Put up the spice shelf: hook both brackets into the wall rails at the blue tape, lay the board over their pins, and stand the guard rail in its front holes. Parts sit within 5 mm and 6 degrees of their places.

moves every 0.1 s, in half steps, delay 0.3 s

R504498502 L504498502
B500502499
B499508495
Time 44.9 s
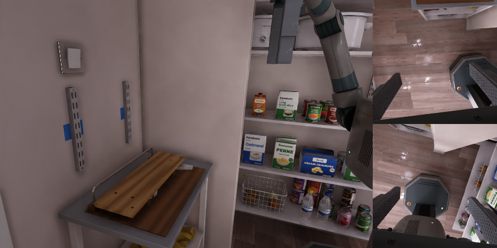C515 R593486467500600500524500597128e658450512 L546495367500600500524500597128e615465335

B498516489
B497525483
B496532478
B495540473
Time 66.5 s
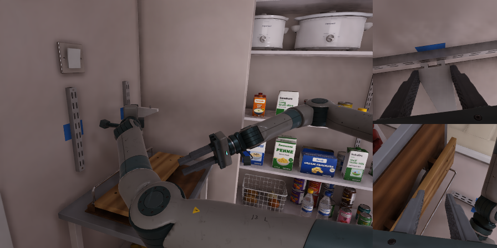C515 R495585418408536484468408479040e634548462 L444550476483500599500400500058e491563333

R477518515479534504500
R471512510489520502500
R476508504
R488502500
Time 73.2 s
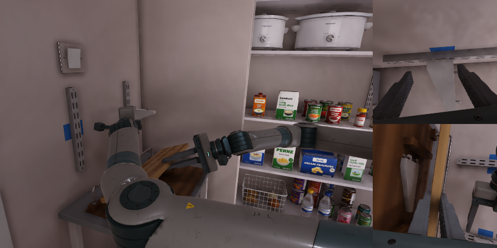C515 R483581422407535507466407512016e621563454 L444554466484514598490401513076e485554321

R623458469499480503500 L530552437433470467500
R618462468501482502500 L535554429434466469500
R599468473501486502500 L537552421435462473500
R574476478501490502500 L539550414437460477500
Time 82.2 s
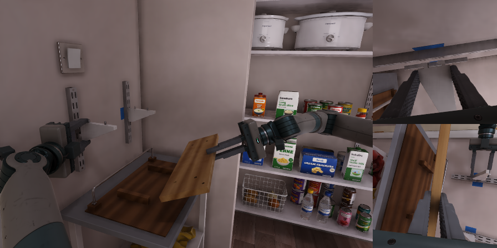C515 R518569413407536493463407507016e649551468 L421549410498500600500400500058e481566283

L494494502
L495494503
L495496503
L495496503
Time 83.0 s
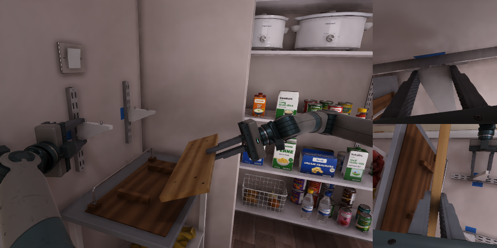C515 R518569413407536493463407507016e649551468 L418549411499500600500400500058e481566287

L502510499e503518512
L502510499
L502510499
L503506501
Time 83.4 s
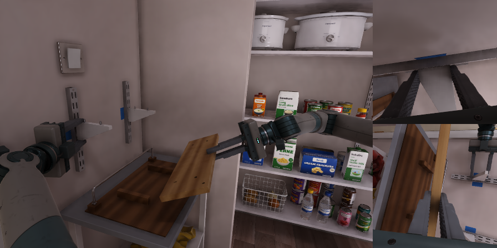C515 R518569413407536493463407507016e649551468 L418549411499500600500400500058e481566288

hold
L504498499
L508496497
hold
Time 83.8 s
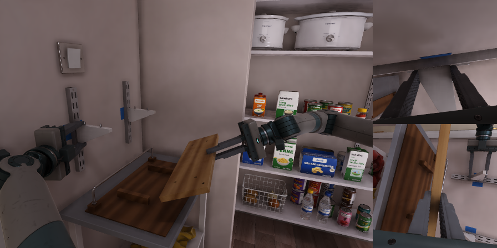C515 R518569413407536493463407507016e649552468 L418551411499500600500400500058e482568288

hold
hold
L504496499
L503494501500500500532
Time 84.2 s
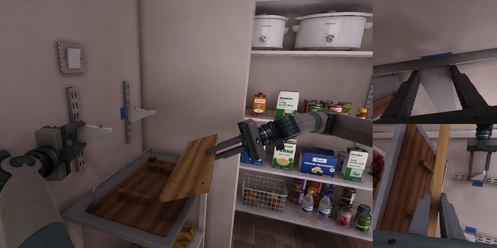C515 R518569413407536493463407507016e649552468 L418552411498500600500400500058e482568288

hold
hold
hold
R502492499
R493478500501500509500
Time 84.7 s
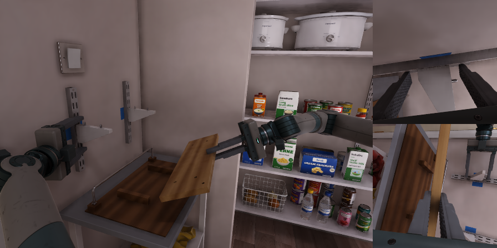C515 R518569413407536493463407507016e649551468 L418551411498500600500400500090e482568288

R482458505504502517500 L504496495
R463436510509502528500 L505496475
R449422514510504537500 L504496452
R436410518510506541500 L506496436497502499500
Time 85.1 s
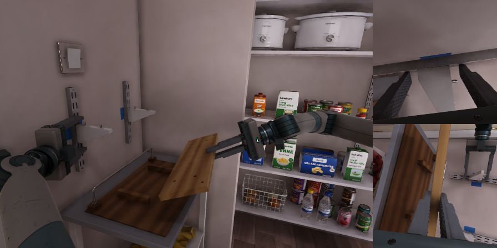C515 R517568413406535493465407507016e649551468 L418551411498500600500400500090e482568288

R427406524511506543500 L513492432494504499520
R417406531510506541500 L532474436487512494500
R412412537510508537500 L552458437479520490500
R404422539505508530500 L571438434471526485500
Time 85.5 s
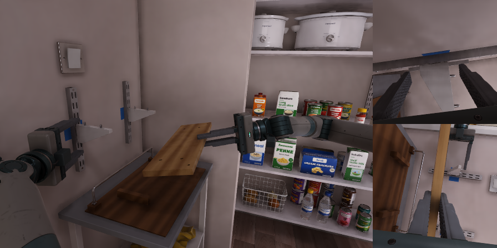C515 R508555416401516497484401502016e645557466 L418551404498501600500400501090e482569282

R399432543503508522500 L581428430467528483500
R394446546500508514500 L585420425466528484500e497418478
R392458547500508507500 L583420426467528483500
R390472548498508501500 L571432434474522486500
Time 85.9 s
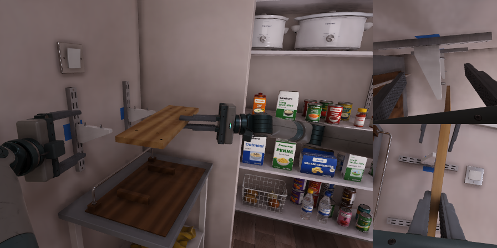C515 R492541422400497501503400497016e634564461 L426545393509512599494401513110e482562273

R390484548498506497500 L554448448482516490500
R397494546497506495500 L534468468
R408502539497506495500 L519482485496506498500
R429504530
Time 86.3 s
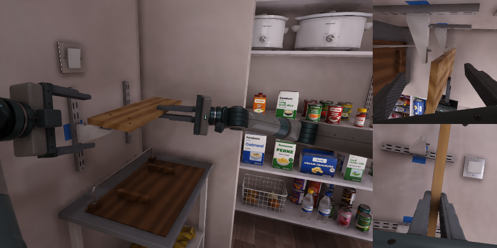C515 R472535430400494505506400498016e620560454 L439532381525527593488406531110e482549269

R447504521
R470498513
hold
hold
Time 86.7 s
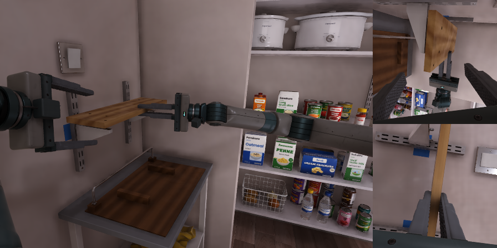C515 R456537436400498507502400499016e608552445 L441530378528530591488407534110e482547268

hold
hold
R504494499
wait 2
R506492501
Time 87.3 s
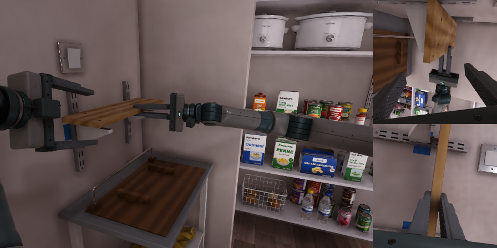C515 R453537437400498508502400499016e605550442 L442530378528530591488407534110e482547268

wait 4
R502496499
R498500501499500503500
R497504502
R497506502
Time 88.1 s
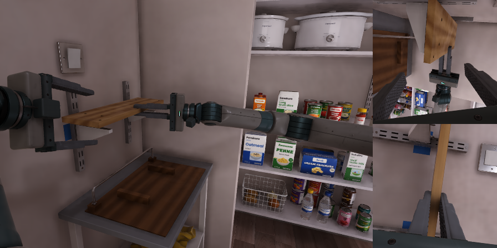C515 R454537437400498507501400499016e605550442 L442530378528530591488407534110e482547268

R498506501
R502508499
R503508501
R504508499
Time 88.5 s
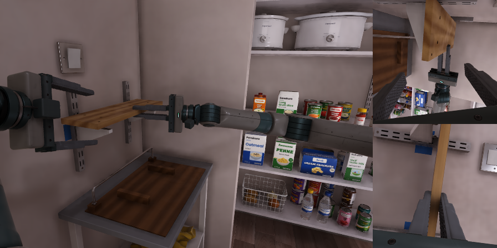C515 R452539438400499507501400500016e604551441 L442530378528530591488407534110e482547268

R504508499
R504508499
hold
hold
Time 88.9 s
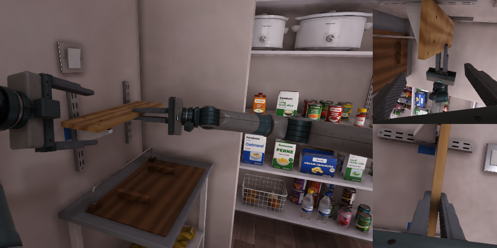C515 R452541438400499507501400500016e604553441 L442530378528530591488407534110e482547268

hold
R504496499499500498518
R509496499500500500500
R527496497
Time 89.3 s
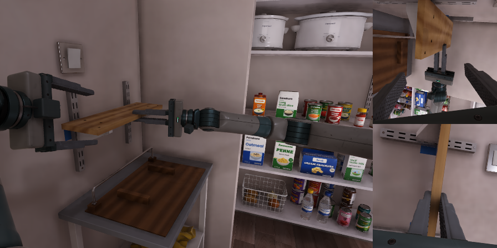C515 R452542438400498507501400500016e604555441 L442530378528530591488407534110e482547268

R550500496
R563498494
R564500496
R547506495
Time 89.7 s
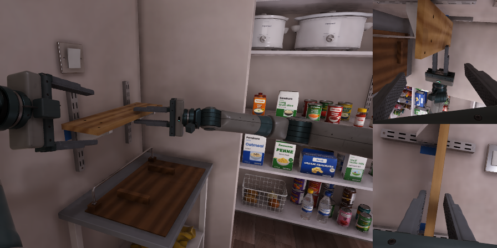C515 R454542437400499508501400500034e605554442 L442530378528529591488407534110e482547268

R526522495500500500496
R503552493497502492500
R488584493495504484500
R479612490492506477500
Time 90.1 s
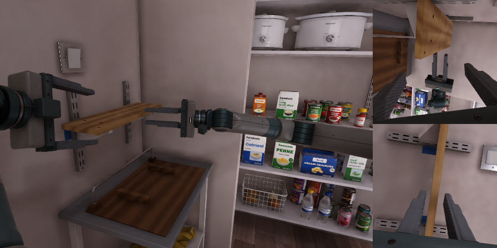C515 R464543437400499508501400500033e613558448 L442530378528530591488407534110e482547268

R480630487490508471500
R483638485489508469500
R487634484490508471500e470506472
R488614486494506480500
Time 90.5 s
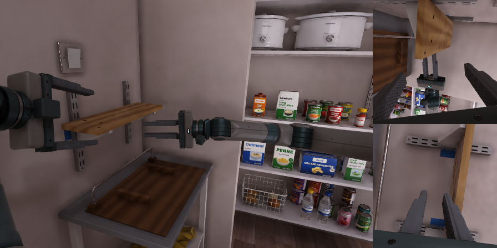C515 R461558436401508510492400503030e612562447 L442530378528530591488407534110e482547268

R486586490
R480556494
R474530500
R479510502
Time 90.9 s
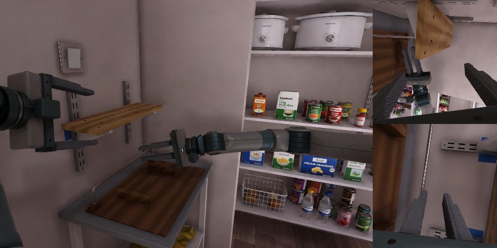C515 R458580433404523513478403508030e607564443 L442530378528530591488407534110e482547268

hold
hold
hold
hold
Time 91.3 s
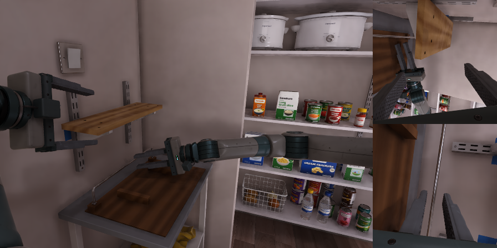C515 R454586433404524514477403509030e604567438 L442530378528530591488407534110e482547268

R502496499
R493500500
R473504503
R456510505
R447512506
R456508505
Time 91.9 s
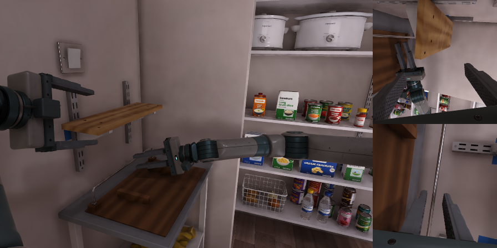C515 R453586433404524514477403508030e603567438 L442530378528530591488407534110e482547268

R473504503
hold
R500498500
hold
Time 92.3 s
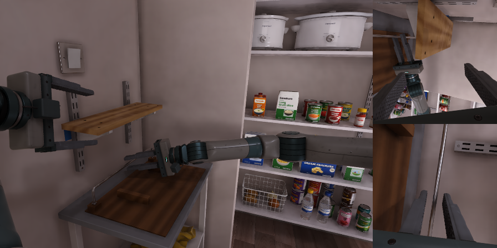C515 R444588434404524513477403508030e595565430 L441530378528530591488407534110e482547268

hold
R504498499500500500470
R504498499
hold
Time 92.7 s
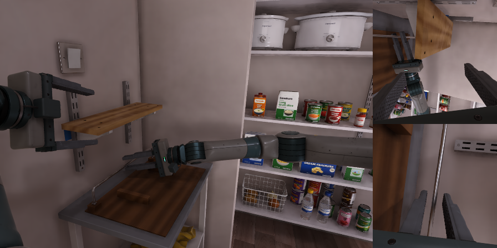C515 R443588435404524513477403508030e594564427 L442530378528530591488407534110e482547268

hold
R505482497
R505458497
R520428494
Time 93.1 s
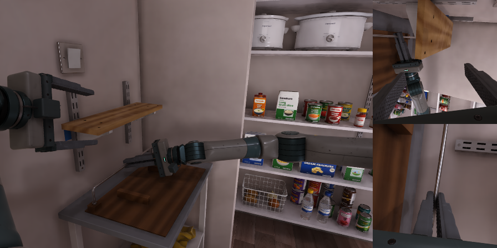C515 R443588435404524513477403509007e594564427 L442530378528530591488407534110e482547268

R544404488
R569392481
R584384478
R582380482
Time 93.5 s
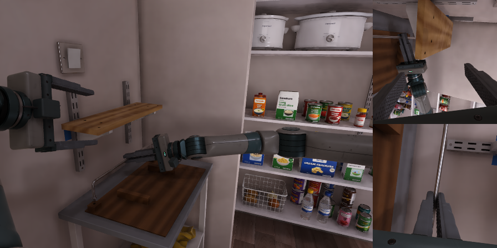C515 R446579434404524514477403508007e596559431 L441530378528529591488407534110e482547268

R573374488
R554368495e536404529
R533360502501496502500e525396512
R507358510e507390488
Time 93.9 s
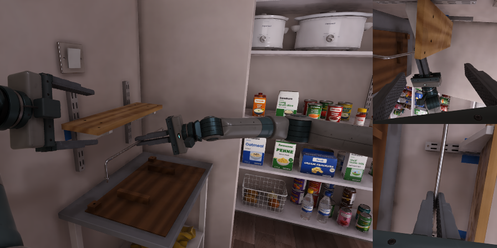C515 R457562431404524514477403508007e604552441 L442530379528530591488407534110e482547268

R485358517e487390466
R467372519 L503498501
R457390521
R454424521
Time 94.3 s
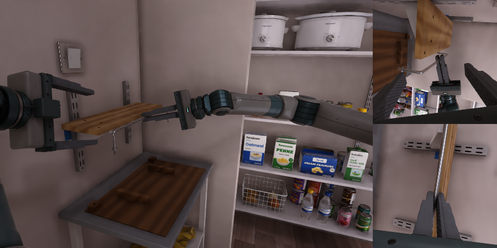C515 R462540432404524512477403508007e610535445 L442530378528530591488407534110e482547268

R458460520499500503500
R471486514
R487498509
hold
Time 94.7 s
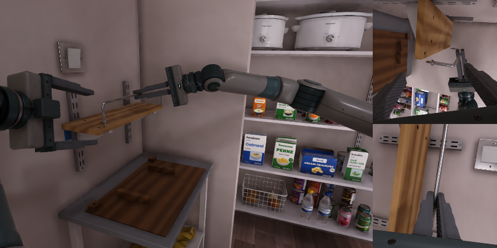C515 R454523436404524512477403508007e604520436 L442530378528530591488407534110e482547268

R504498499
hold
hold
hold
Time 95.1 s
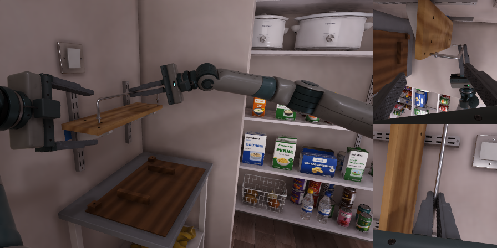C515 R451522437403523512478403508007e601521432 L442530379528530591488407534110e482547268

hold
R505498497
hold
R505500497
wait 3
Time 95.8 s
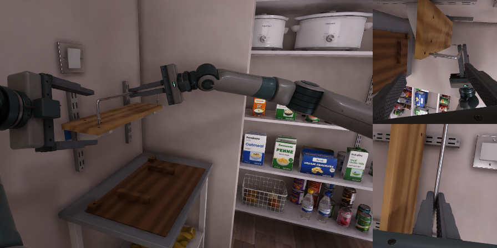C515 R451523437403523512478403508007e600521432 L442530379528530591488407534110e482547268

hold
R506500498
R507506500
R507510500
R506512501
R504510499
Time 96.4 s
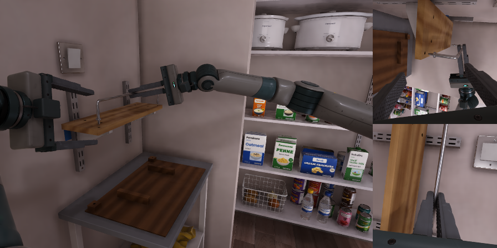C515 R451523437403523512478403508007e600521432 L442530379528530591488407534110e482547268

R503510498501502502500
R505510497
R505512497
R504512499
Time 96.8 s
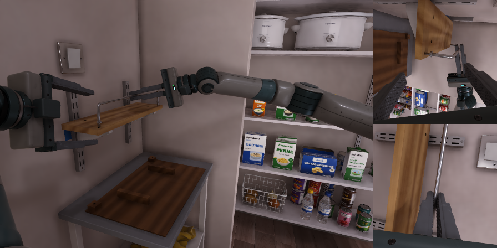C515 R451525437403523512478403508007e601522433 L442530379528530591488407534110e482547268

R506510501
R504506499
hold
hold
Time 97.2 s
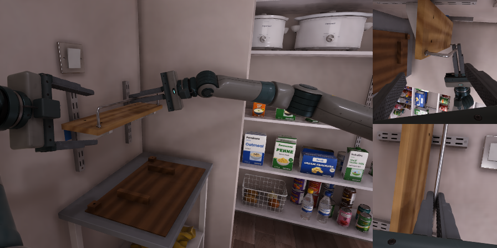C515 R451528437403523512478403508007e601524433 L442530379528530591488407534110e482547268

R504500499500500500527
hold
hold
hold
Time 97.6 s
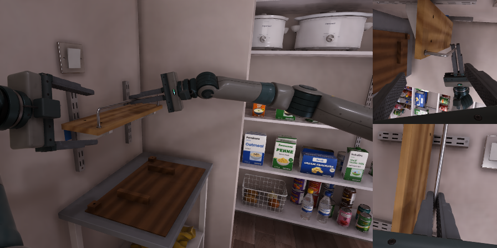C515 R451529437403522513478403508007e601525433 L442530379528530591488407534110e482547268

R508496497 L502496496
R526492495 L498490482
R545488492 L493484464
R573482491e555484550 L489480450
R589476487500500500535 L488478446
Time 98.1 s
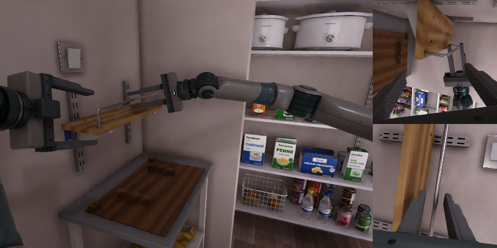C515 R451529437403523513478403508034e601525434 L442530379528530591488407534110e482547268

R601474486 L488480446
R603476485499498498540 L489482450
R589480487 L492488467
R569484488 L498492482
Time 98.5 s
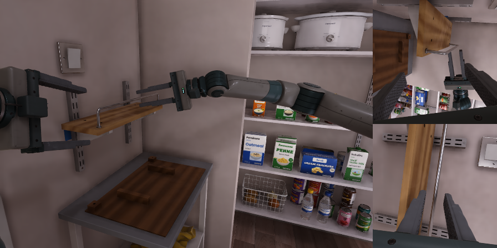C515 R460526436403522513479403508040e609523441 L439527372528529591488407534110e482546266

R541490493
R519496497500500500500
hold
L503496501
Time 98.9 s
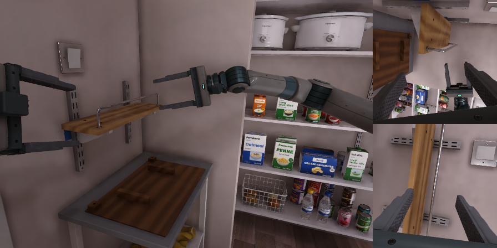C515 R475523434403523512478403508080e621520450 L438525365528529591488407534110e483545264

hold
hold
hold
hold
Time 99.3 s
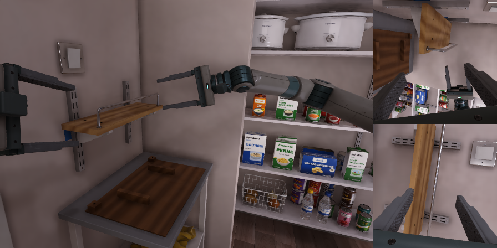C515 R477523434403523513478403508080e623520451 L437525365528530591488407534110e483545264

hold
hold
hold
hold
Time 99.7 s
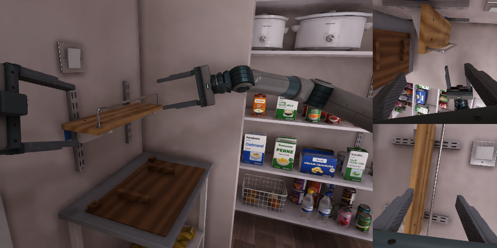C515 R477523434403523512478403508080e623520451 L437525365528530591488407534110e483545264

hold
hold
hold
hold
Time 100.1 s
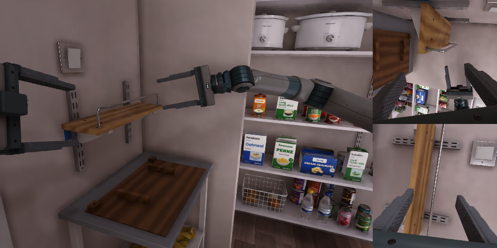C515 R477523434403523512478403508080e623520451 L437525365528530591488407534110e483545264

done
